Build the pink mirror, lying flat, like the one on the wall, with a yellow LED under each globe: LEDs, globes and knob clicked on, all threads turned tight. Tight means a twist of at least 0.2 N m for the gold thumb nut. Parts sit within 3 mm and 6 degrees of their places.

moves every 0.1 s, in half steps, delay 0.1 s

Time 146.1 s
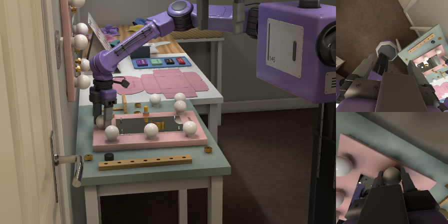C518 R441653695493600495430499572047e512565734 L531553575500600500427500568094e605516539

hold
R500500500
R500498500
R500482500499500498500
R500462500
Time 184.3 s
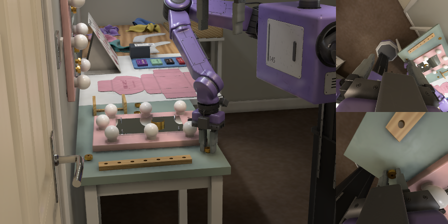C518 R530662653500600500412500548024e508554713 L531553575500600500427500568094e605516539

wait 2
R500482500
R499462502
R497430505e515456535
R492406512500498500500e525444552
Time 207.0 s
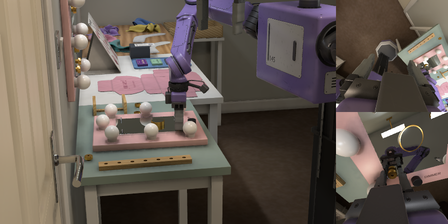C518 R508654687500600500482500598035e529557757 L531553575500600500427500568094e605516539

R500498500500346500500e503512503
R500500500500346500500
R500500500500346500500
R500500500500346500500
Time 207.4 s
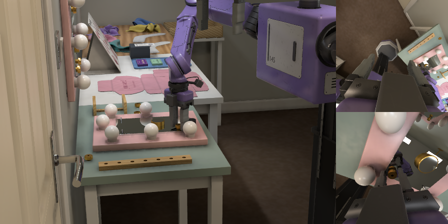C518 R508654687500600500421500561035e529558757 L531553575500600500427500568094e605516539

R500500500500346500500e501510502
R500500500500346500500
R500500500499346502500
R500500500499346502500
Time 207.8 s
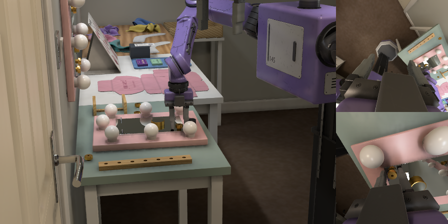C518 R508654687500600500404500473035e530559758 L531553575500600500427500568094e605516539

R500500500499346502500e503506505
R500500500500346500500
R500500500500346500500
R500500500500346500500e503506505
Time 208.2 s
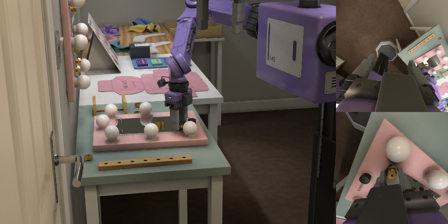C518 R508654687500600500447500415035e530560758 L531553575500600500427500568094e605516539

R500498500500346500500
R500498500500346500500
R500500500500360500500e503506505
R500500500499438502500
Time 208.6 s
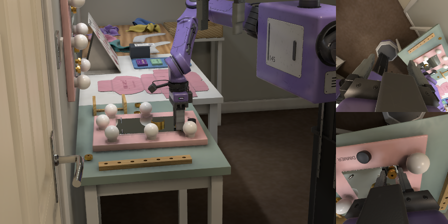C518 R508654687500600500536500407035e530561758 L531553575500600500427500568094e605516539

R500500500500528500465
R500500500500602500500
R500500500500638500500e500500500
R500500500500650500500
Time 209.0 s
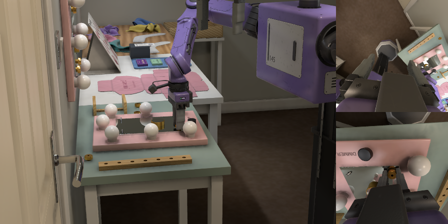C518 R508654687500600500517500402024e530561758 L531553575500600500427500568094e605516539

R500500500500652500500
R500500500500654500500
R501500498500654500500
R501500498500654500500e498494499
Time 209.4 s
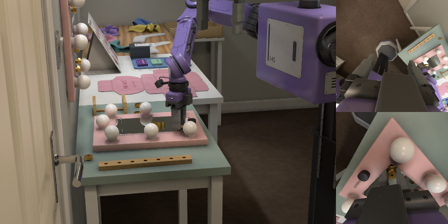C518 R508654687500600500439500420024e530560758 L531553575500600500427500568094e605516539

R501500498500654500500
R501500498500654500500
R501500498500654500500e499496498
R501500498500654500500
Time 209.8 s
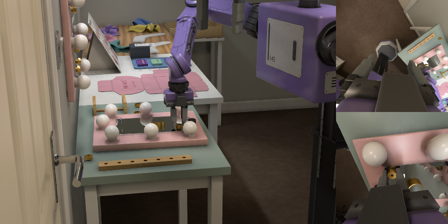C518 R508654687500600500400500491024e529559758 L531553575500600500427500568094e605516539

R501500498500654500500 L501500498
R501500498500654500500e497490497
R501500498500654500500
R501500498500656500500e498492499
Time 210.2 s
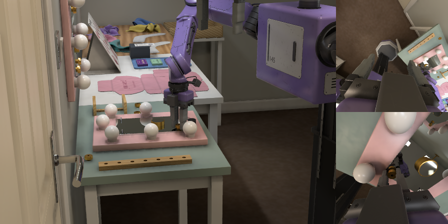C518 R508654687500600500434500575024e529558757 L531553575500600500427500568094e605516539

R501500498500656500500
R501500498500654500500e499494498
R501500498500654500500
R501500498500654500500e499494498
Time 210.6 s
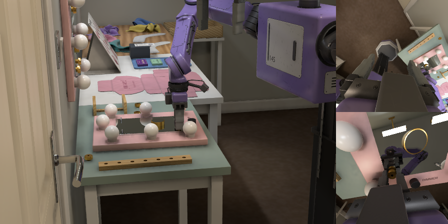C518 R508654687500600500501500600024e529557756 L531553575500600500427500568094e605516539

R500500500500656500500 L500500500
R500500500500654500500
R500500500500646500500e497490495
R500500500500608500500
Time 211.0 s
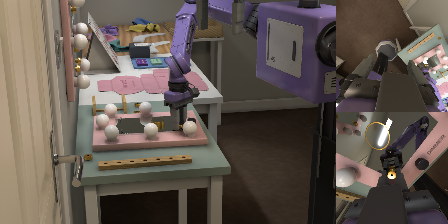C518 R508654687500600500581500558024e528555755 L531553575500600500427500568094e605516539

R500500500500564500500
hold
hold
hold
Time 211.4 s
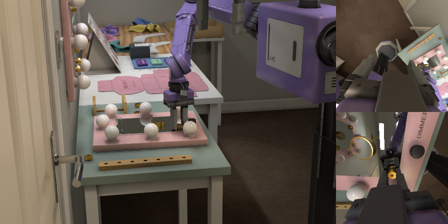C518 R508654687500600500594500534024e528554755 L531553575500600500427500568094e605516539

hold
R500500500500456500511
R500500500500412500500e501508502
R500500500500374500500
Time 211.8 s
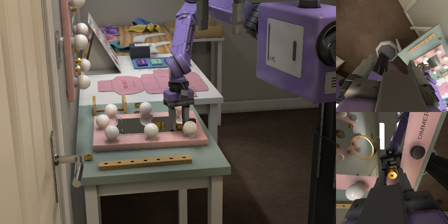C518 R508654687500600500590500543035e528554755 L531553575500600500427500568094e605516539

R500500500500360500500e504512507
R500500500500354500500
R500500500500354500500e503512505
R500498500500352500500
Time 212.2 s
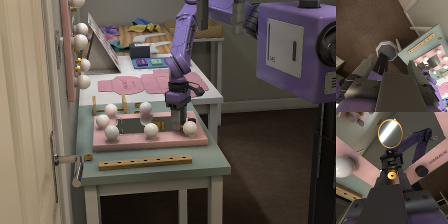C518 R508654687500600500528500596035e529556756 L531553575500600500427500568094e605516539

R500500500500352500500
R500500500500352500500e503510505
R500500500500354500500
R500500500500354500500
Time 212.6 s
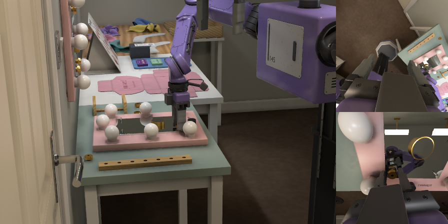C518 R508654687500600500460500592035e529557757 L531553575500600500427500568094e605516539

R502500501500354500500
R500500500499352502500e503512503
R500500500499352502500
R500500500500352500500
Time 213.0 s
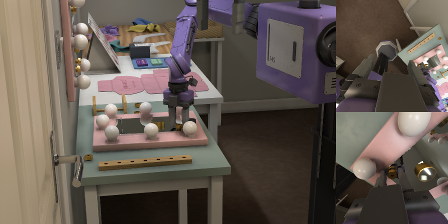C518 R508654687500600500403500526035e529559758 L531553575500600500427500568094e605517539

R500500500500352500500
R500500500500352500500e503508505
R500500500500354500500
R500500500500354500500
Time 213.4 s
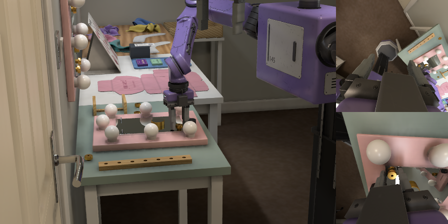C518 R508654687500600500410500457035e529559758 L531553575500600500427500568094e605517539

R500500500500354500500
R500500500500352500500e504510507
R500500500499352502500
R500500500499352502500
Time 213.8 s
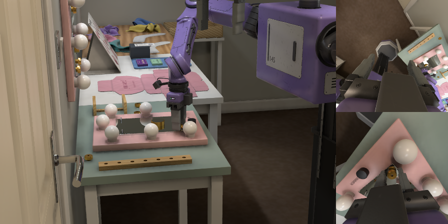C518 R508654687500600500477500403035e530561758 L531553575500600500427500568094e605516539

R502498501500352500500
R502498501500354500500
R500500500500368500500
R500500500500442500500e503504505
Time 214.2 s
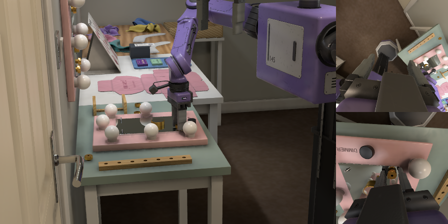C518 R508654687500600500552500415035e530561759 L531553575500600500427500568094e605516539

R500500500500530500465
R500500500500600500500
R500500500498634499500
R500500500500646500500e500498500
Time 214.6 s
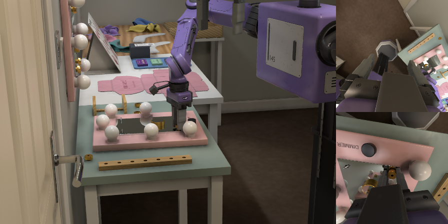C518 R508654687500600500526500403025e530561758 L531553575500600500427500568094e605516539

R500500500500650500500
R500500500500650500500
R500500500500650500500
R500500500500650500500e499498498
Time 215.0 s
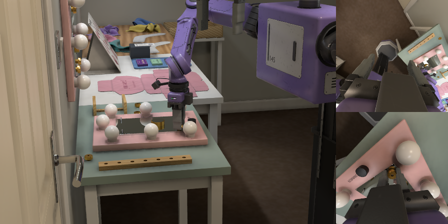C518 R508654687500600500457500410025e530561758 L531553575500600500427500568094e605516539

R500500500500650500500
R500500500500652500500
R500500500500652500500
R500500500500652500500e499496498
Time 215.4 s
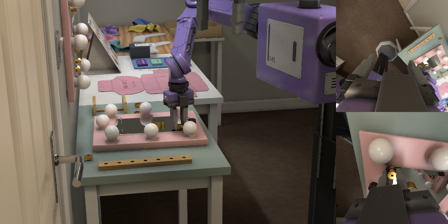C518 R508654687500600500405500470025e530560758 L531553575500600500427500568094e605517539

R500500500500650500500
R500500500500650500500
R500500500500650500500
R500500500500650500500e497490497
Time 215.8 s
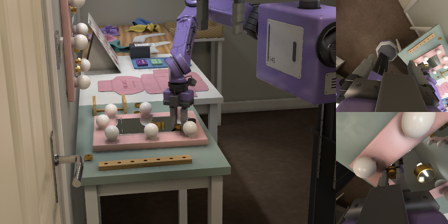C518 R508654687500600500418500557025e529558757 L531553575500600500427500568094e605517539

R500500500500650500500
R500500500500650500500e499498498
R500500500500652500500 L500500500
R500500500500652500500
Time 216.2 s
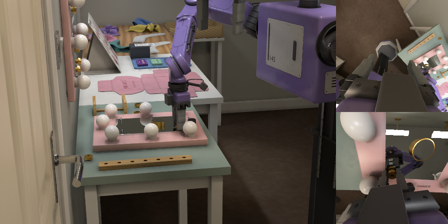C518 R508654687500600500474500597025e529557757 L531553575500600500427500568094e605516539

R500500500500646500500e497492495
R500500500500608500500
hold
hold
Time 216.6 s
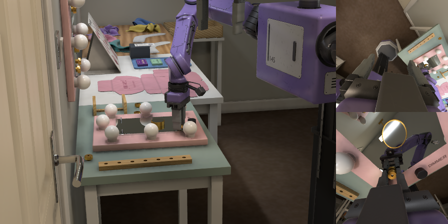C518 R508654687500600500547500588025e528556756 L531553575500600500427500568094e605516539

hold
hold
hold
R500500500500518500500
R500500500500532500500
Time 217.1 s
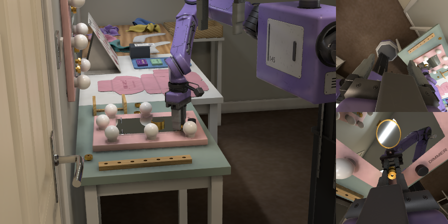C518 R508654687500600500550500587025e528556756 L531553575500600500427500568094e605516539

R500500500500532500500
hold
hold
hold
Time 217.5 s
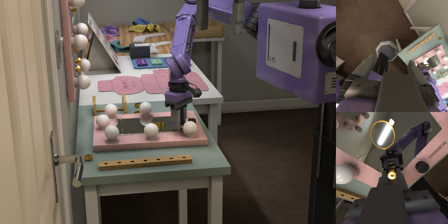C518 R508654687500600500561500579024e528555756 L531553575500600500427500568094e605516539

hold
R500500500500502500515
hold
hold
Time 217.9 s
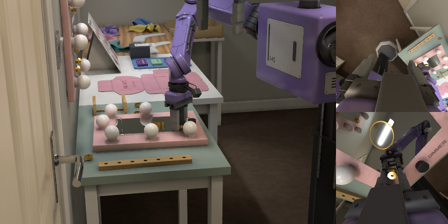C518 R508654687500600500562500579039e528555756 L531553575500600500427500568094e605516539

R500500500500502500500
R500496500
R500480500
R499460504
R489432518e545506541
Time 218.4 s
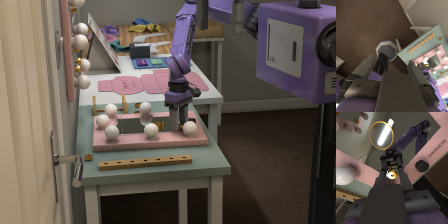C518 R507653687500600500563500578039e529555757 L531553575500600500427500568094e605516539

R480412534500498500504
R472420549500486500500
R466442557500472500500
R458470570500460500500
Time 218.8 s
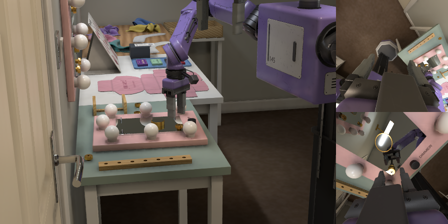C518 R504641692500600500560500580043e539559765 L531553575500600500427500568094e605517539

R449486582502452501500
R441494596502450499500
R436498607502448501500
R432500614502448501500
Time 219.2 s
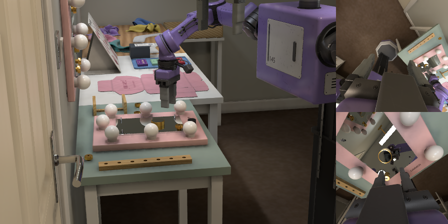C518 R496638705500600500539500592043e548571771 L531553575500600500427500568094e605517539

R431502616502448501500
R431502618502448499500
R429500618502448501500
R429500616502448501500
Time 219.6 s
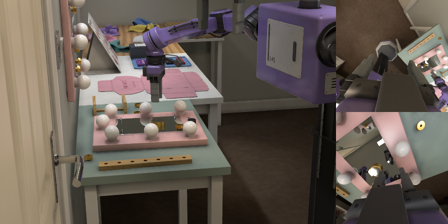C518 R487638720500600499515501599043e553577772 L531553575500600500427500568094e605517539

R432502612502448501500
R440504598502448501500
R450508584502450501500
R453524574502460501500
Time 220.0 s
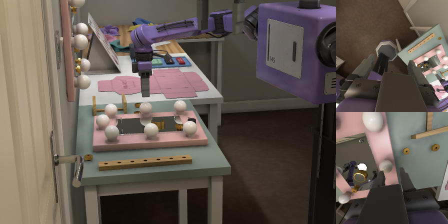C518 R476638737500600499487501599043e552577772 L531553575500600500427500568094e605517539

R457542569502472501500
R466552555
R478552536501494502500
R489538518
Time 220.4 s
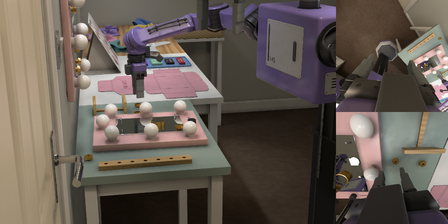C518 R470643748501600500469501595043e548570771 L531553575500600500427500568094e605517539

hold
hold
hold
hold
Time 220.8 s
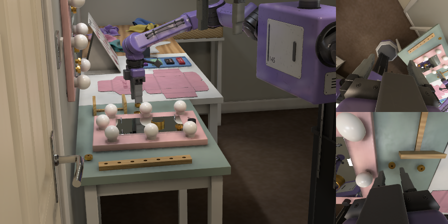C518 R468648750500600500468500595043e546567770 L531553575500600500427500568094e605517539

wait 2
R500514500
R500532500
R500554500
R500568500
